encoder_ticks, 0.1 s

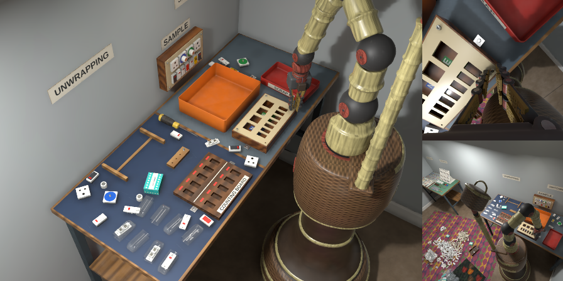R joints 51 0 43 120 -1 16 -163, 243 -268 64, 0 0 -100, -92 -38 0, 15. Torso joints 257. Base. Camera 248 1228 1474, 16 -64 -75, -97 -24 0
2634,2044,2543,3417,2038,2235,191,15,257,0,0,2048

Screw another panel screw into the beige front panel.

2639,2044,2543,3418,2056,2232,175,0,257,0,0,2048
